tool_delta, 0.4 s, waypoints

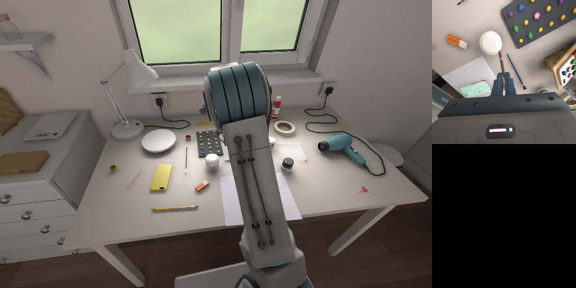R 47 533 595, 10 99 -3, 27 0 96, 5. Base. Head -11 42. Camera 1421, 0 67 74, 100 0 0

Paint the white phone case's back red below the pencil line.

R585533482501553491495 B500500500
